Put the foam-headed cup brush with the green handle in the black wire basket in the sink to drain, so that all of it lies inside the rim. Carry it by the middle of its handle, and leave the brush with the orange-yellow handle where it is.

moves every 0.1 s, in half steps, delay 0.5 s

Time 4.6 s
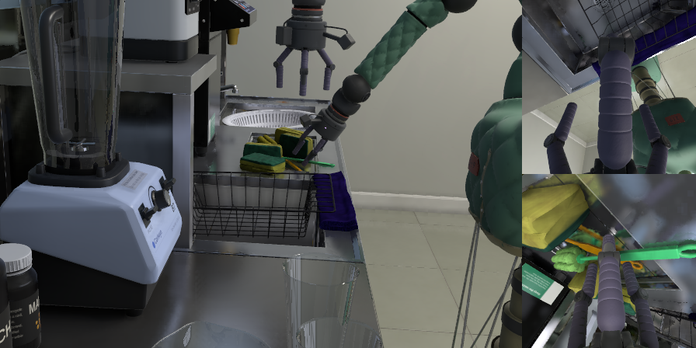C516 R534621701449584518579554472043e624505680 L524558597500600500507500600102e594460558

hold
hold
hold
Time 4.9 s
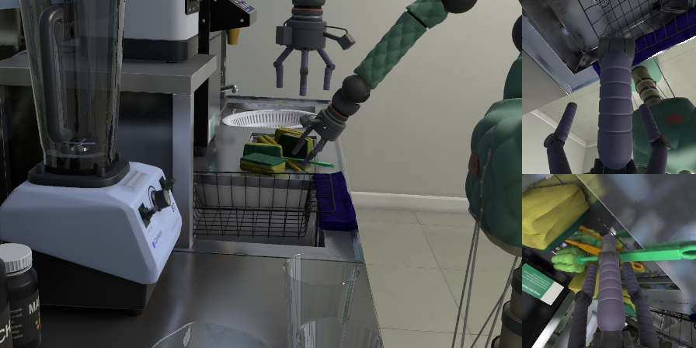C516 R534621701448584518579555472043e624505680 L524558597500600500507500600102e594460558

R502494500500500500482
R504484499
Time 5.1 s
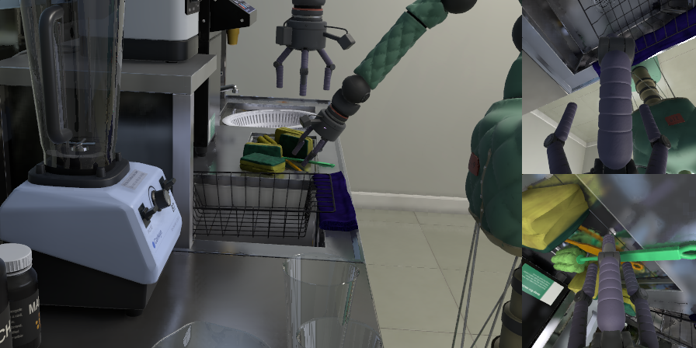C516 R534621701448584518579554472039e624505680 L524558597500600500507500600102e594460558

R504468499
R506442497
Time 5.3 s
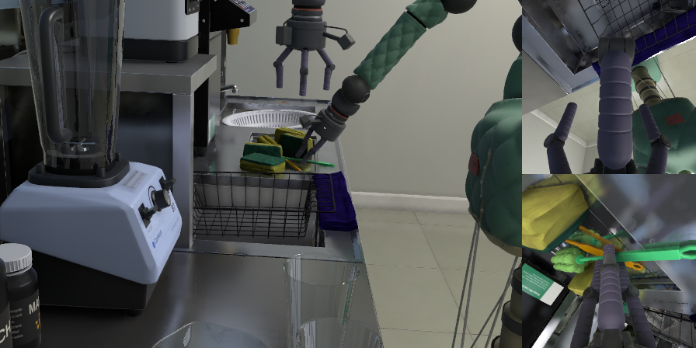C516 R534621701449584518579554472018e624505680 L524558597500600500507500600102e594460558

R508418497
R510398496
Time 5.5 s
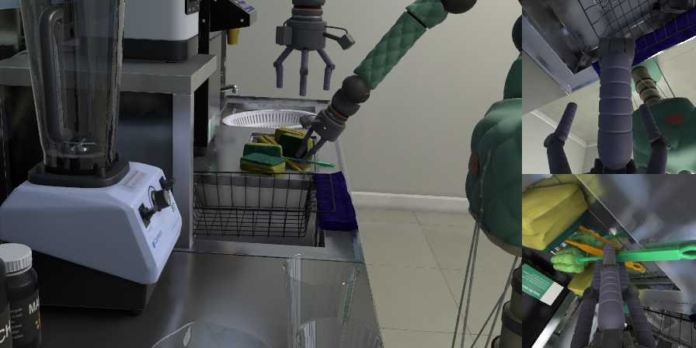C516 R534621701449584518579554472018e624505680 L524558597500600500507500600102e594460558

R512394496
R509410494
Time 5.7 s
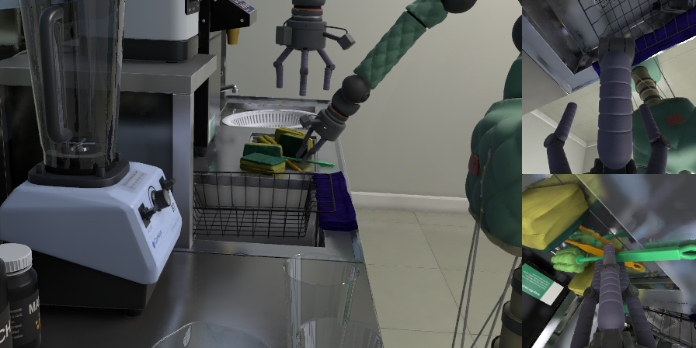C516 R534621701449584518579554472017e624505681 L524558597500600500507500600102e594460558

R507436495
R506464497
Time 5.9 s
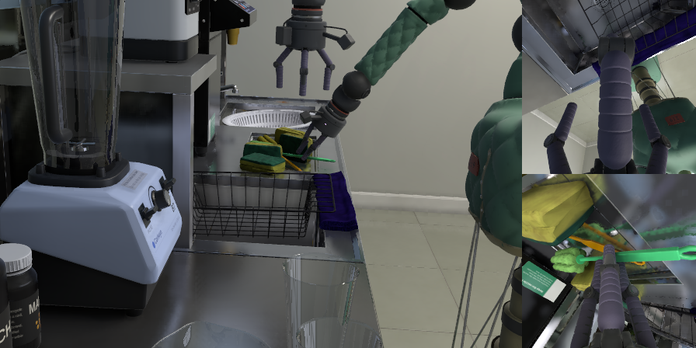C516 R534617701449584518579554472017e625502681 L524558597500600500507500600102e594460558

hold
hold
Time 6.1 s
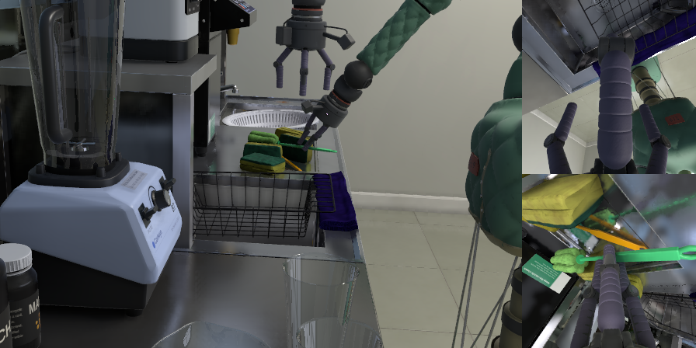C516 R535609701448584518579555472017e627495681 L524558597500600500507500600102e594460558

hold
hold
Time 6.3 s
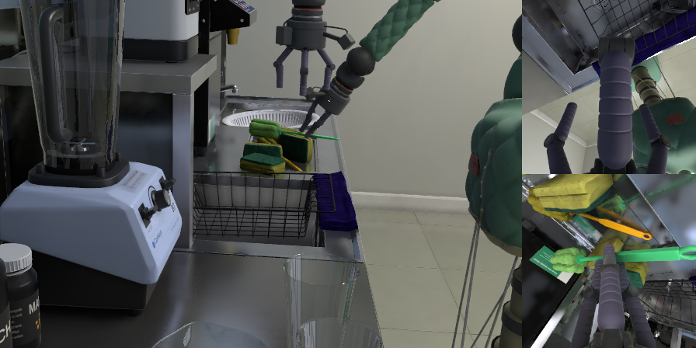C516 R536601701448584518579555472017e629487682 L524558597500600500507500600102e593460558

hold
hold
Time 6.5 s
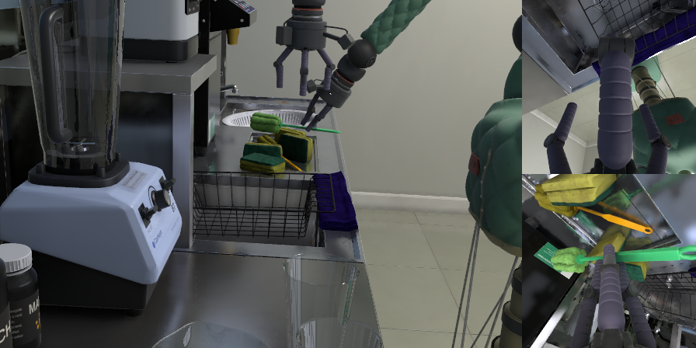C516 R536597701449584518579554472017e630484682 L524558597500600500507500600102e593460558

hold
hold
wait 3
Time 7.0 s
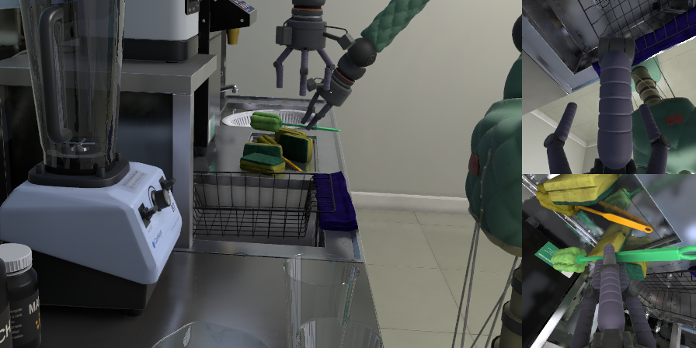C516 R536597701449584518579554472017e630484682 L524558597500600500507500600102e594460558

hold
R502496498
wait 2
R496494487500496500500
R489494471500492500500
R479494449500484502500
R472494428501476504500
R464492405501470504500
R457490390499464504500
R452492380499462504500
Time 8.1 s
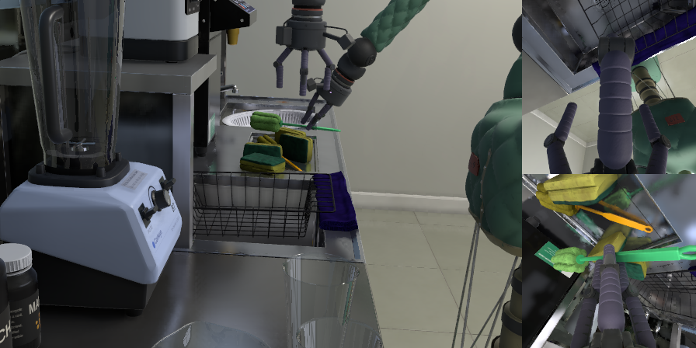C516 R536597700449584517579554472017e629484682 L524558597500600500507500600102e594460558

R451496376499460504500
R451500374499460504500
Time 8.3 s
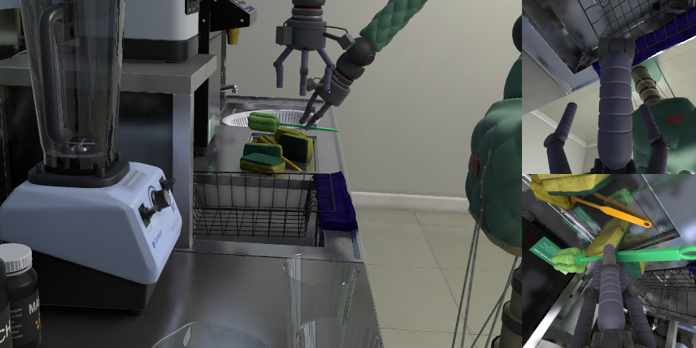C516 R534596697448584516580554475017e628483681 L524558597500600500507500600102e594460558

R451502374499458506500
R453508376499458506500
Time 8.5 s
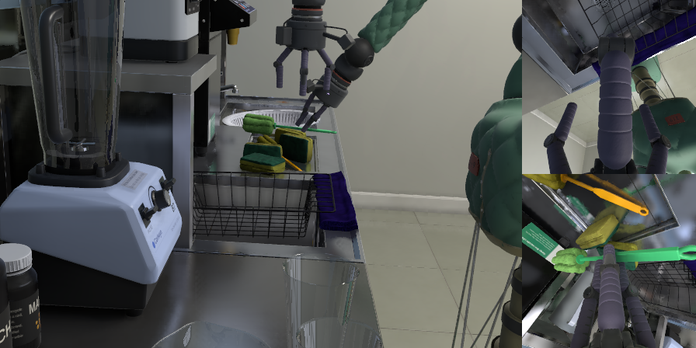C516 R531596690446583511581555482017e627484680 L524558597500600500507500600102e594460558

R453514378499460504500
R455524386499464504500
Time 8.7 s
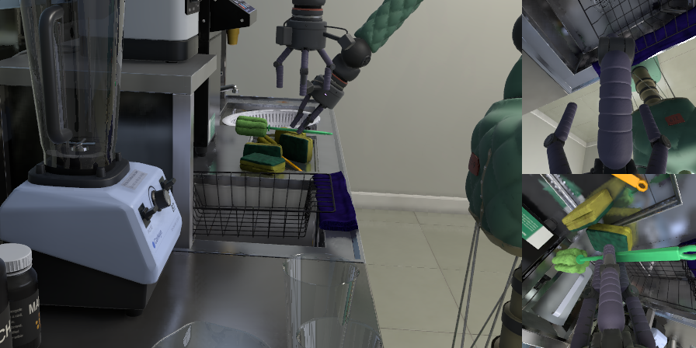C516 R527596680444583505582556491017e624483678 L524558597500600500507500600102e594460558

R456536396499468504500
R463554413499476504500
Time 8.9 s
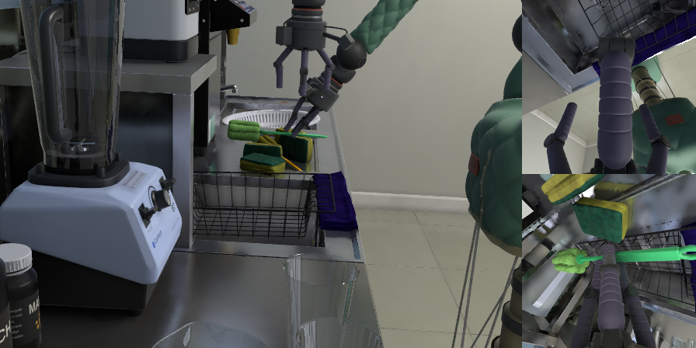C516 R523596669443582498582557500017e619484676 L524558597500600500507500600102e594460558

R468568430498484502500
R473584448498492502500
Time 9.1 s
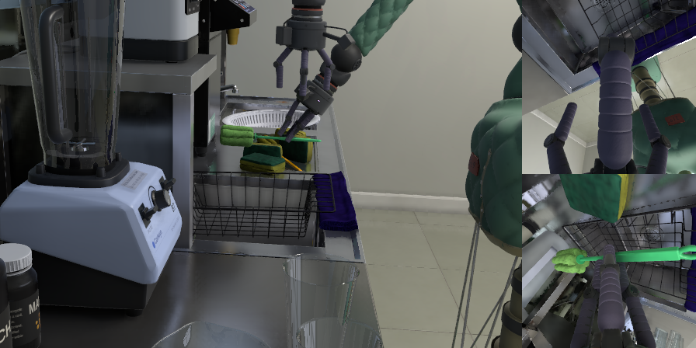C516 R518597659443581491581558510017e614484674 L524558597500600500507500600102e594460558

R477594461
R483596472
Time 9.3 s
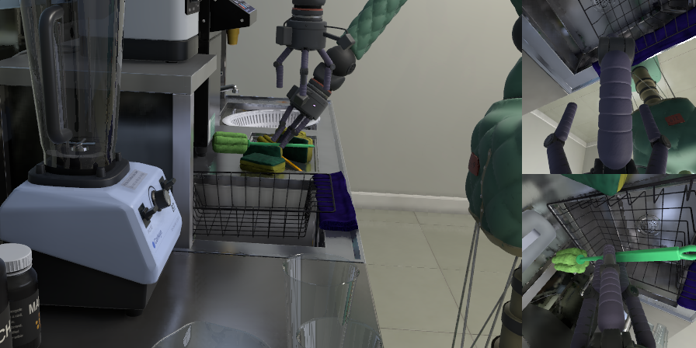C516 R514598649443581484579559519017e608486672 L524558597500600500507500600102e594460558

R489592484
R495582493
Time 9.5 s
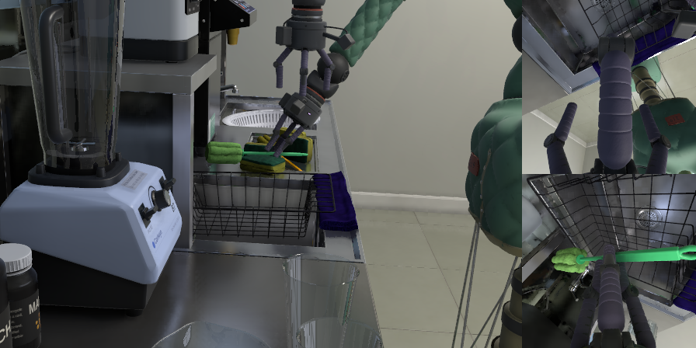C516 R510603640444580479576559526017e602489669 L524558597500600500507500600102e594460558

R500572498
R502556502
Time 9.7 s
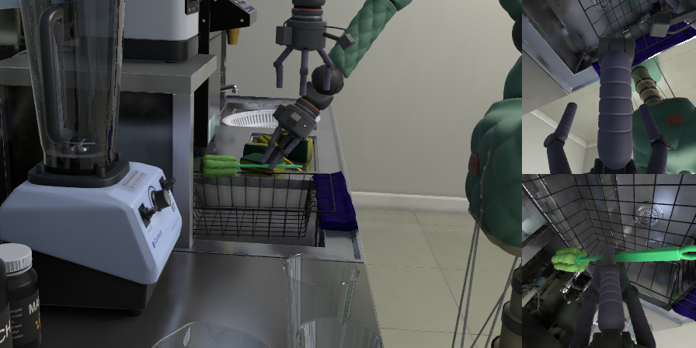C516 R507610635445580477575560528017e598496667 L524558597500600500507500600102e594460558

R502542502
R502526502
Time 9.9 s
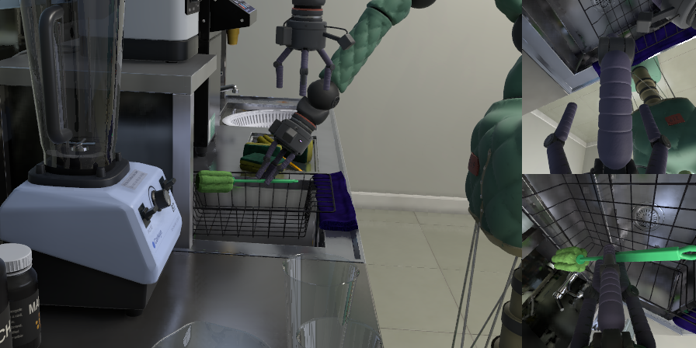C516 R505618632445580477575560528017e596505664 L524558597500600500507500600102e594460558

R502514502
hold
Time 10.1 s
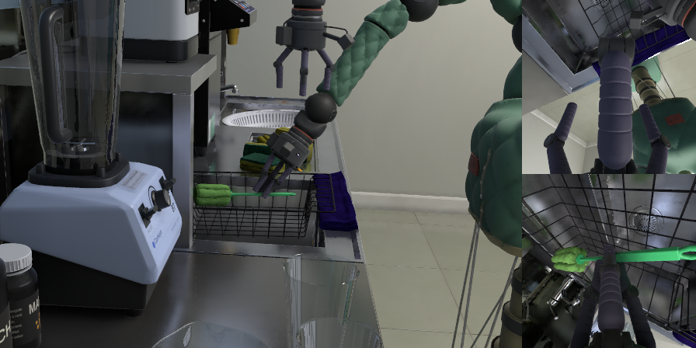C516 R505626631445580477575560528017e595512662 L524558597500600500507500600102e594460558

hold
hold
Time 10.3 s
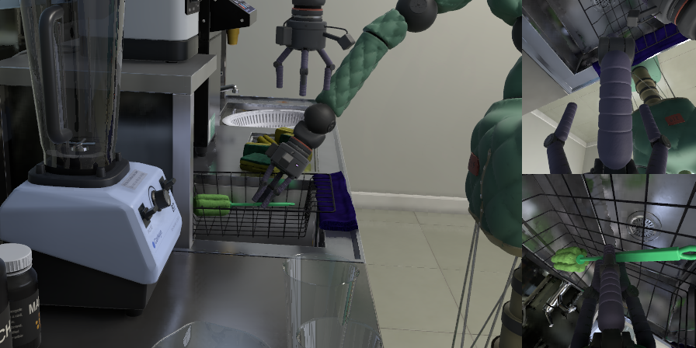C516 R504632631444580477575560528017e595517661 L524558597500600500507500600102e594460558

hold
hold
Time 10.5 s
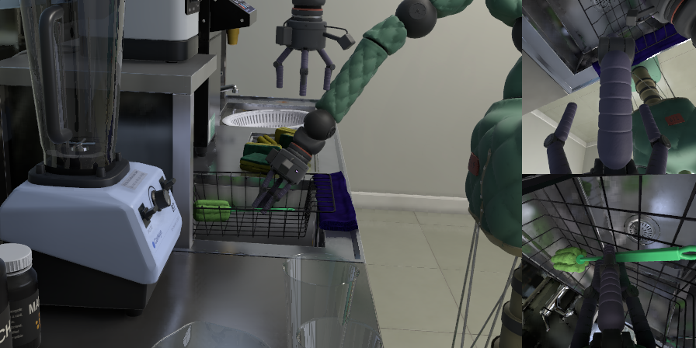C516 R504635631444580477575560528017e595520661 L524558597500600500507500600102e594460558

hold
hold
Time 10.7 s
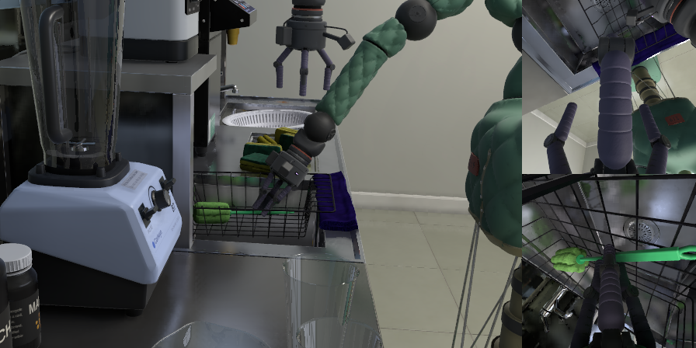C516 R505636631444580477575560528017e595521661 L524558597500600500507500600102e594460558

hold
hold
R502496498500500500513
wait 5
R504494501
R506482501
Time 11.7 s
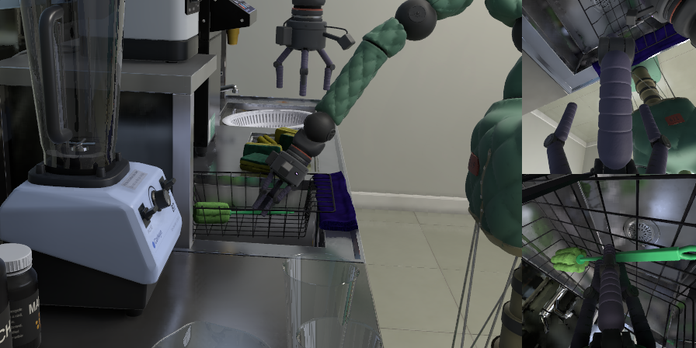C516 R504636631444580477575560528017e595521661 L524558597500600500507500600102e594460558

R511464504
R517438505
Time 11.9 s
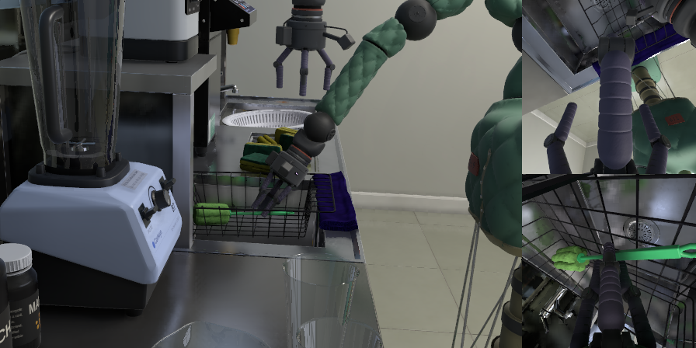C516 R504636631444580477575560528028e595521661 L524558597500600500507500600102e594460558

R528420508500498500507
R536402512
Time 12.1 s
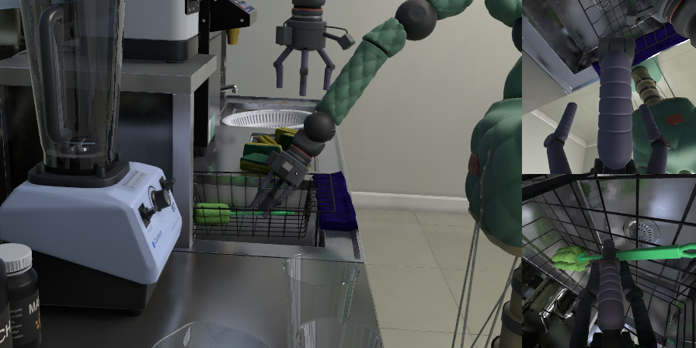C516 R504636631444580477575560528030e595521661 L524558597500600500507500600102e594460558

R549394516500500500516
R559388523
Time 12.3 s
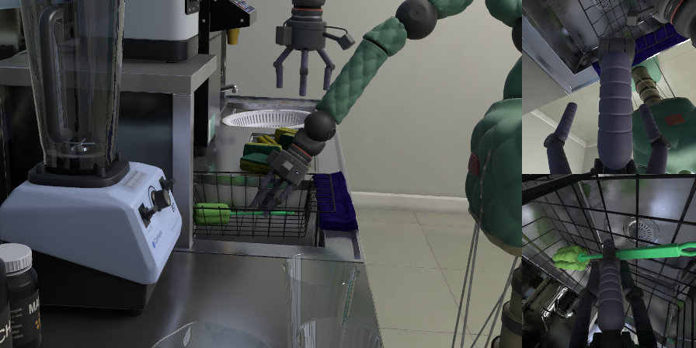C516 R505634631444580477575560528030e595521661 L524558597500600500507500600102e594460558

R565390524500500500523
R565398526
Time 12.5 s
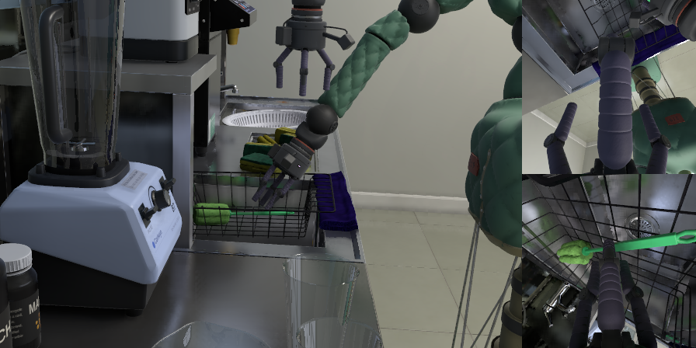C516 R506629632444580477575560528030e596517662 L524558597500600500507500600102e594460558

R559410523
R545434517
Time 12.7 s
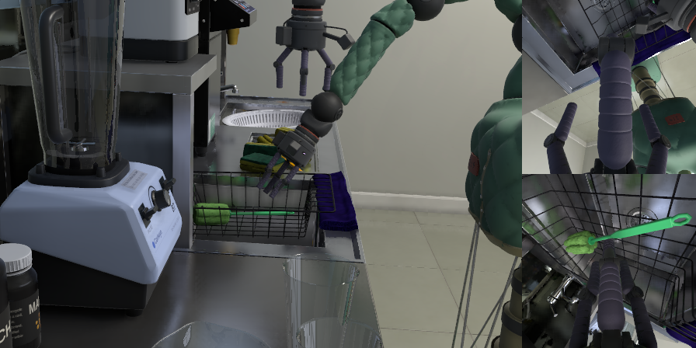C516 R509621633444580477574561528030e599510663 L524558597500600500507500600102e594460558

R532454511
hold
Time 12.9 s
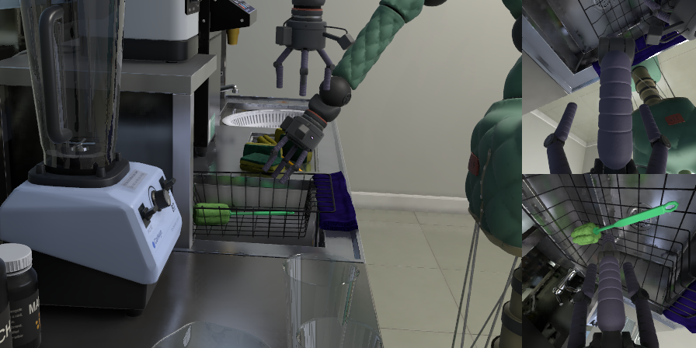C516 R514612635444579477574561528050e604501665 L524558597500600500507500600102e594460558

R508488501
hold
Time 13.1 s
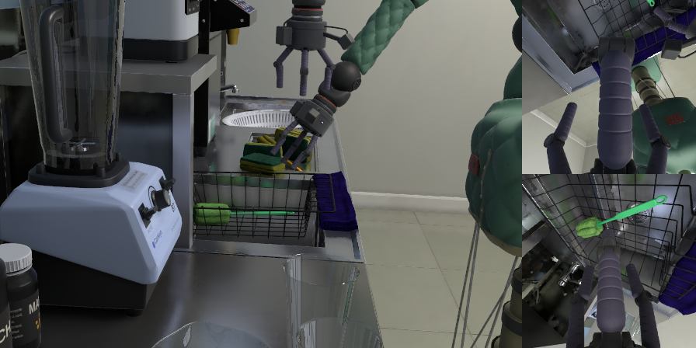C516 R519603637443579477574561528055e610492667 L524558597500600500507500600102e594460558

hold
hold
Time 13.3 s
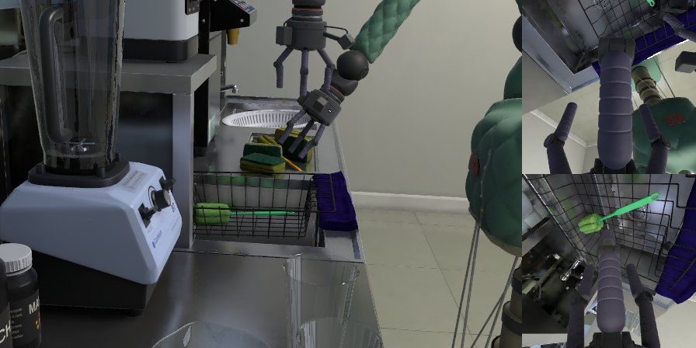C516 R523598639443579477574561528055e614486669 L524558597500600500507500600102e594460558

hold
hold
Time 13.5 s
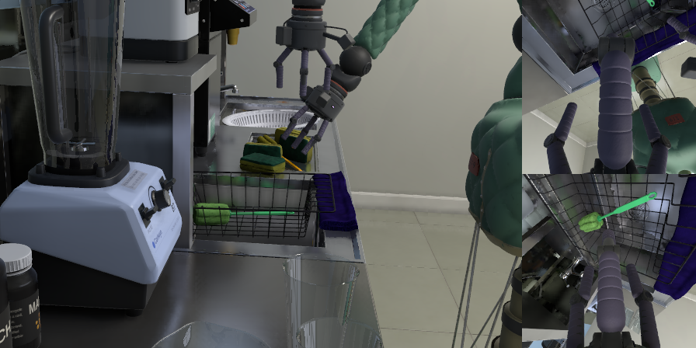C516 R524596639444579477574561528055e615483670 L524558597500600500507500600102e593460558

hold
hold
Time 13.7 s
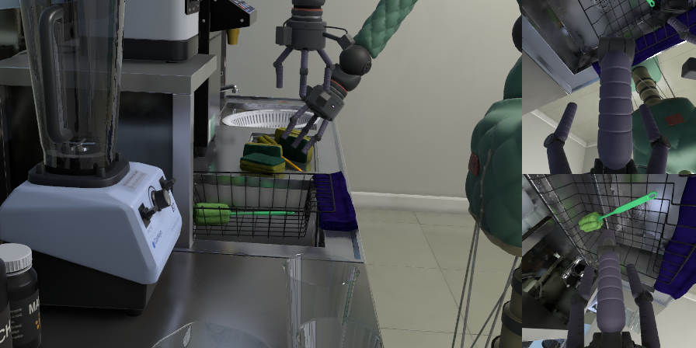C516 R524596639444579477574561528055e615483670 L524558597500600500507500600102e593460558

hold
hold
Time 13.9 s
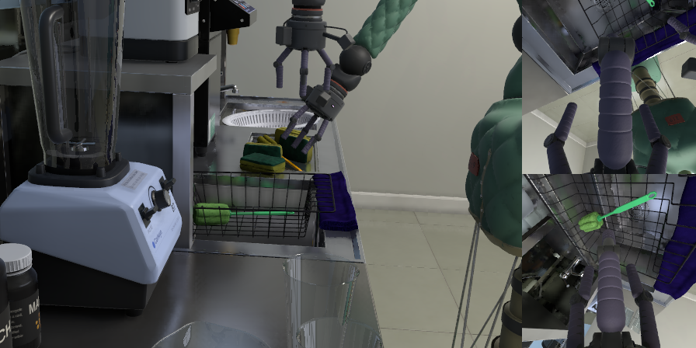C516 R524596639444579477574561528055e615482670 L524558597500600500507500600102e594460558

hold
hold
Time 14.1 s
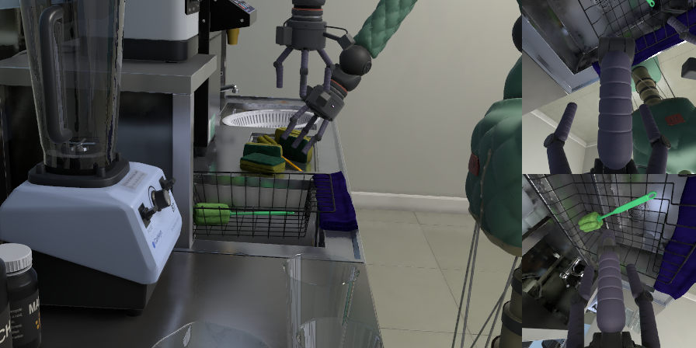C516 R524596639444580477574561528055e615482670 L524558597500600500507500600102e594460558

hold
hold
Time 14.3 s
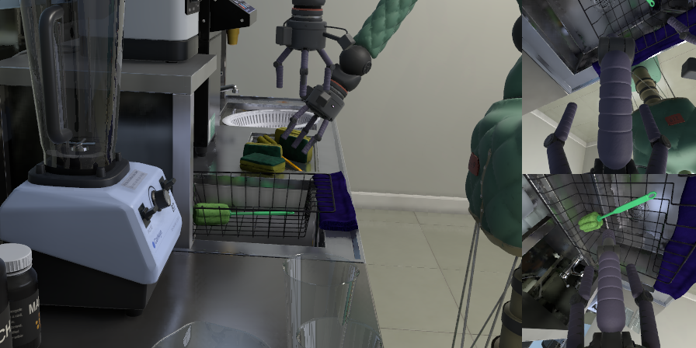C516 R524596639444580477574561528055e615482670 L524558597500600500507500600102e594460558

done
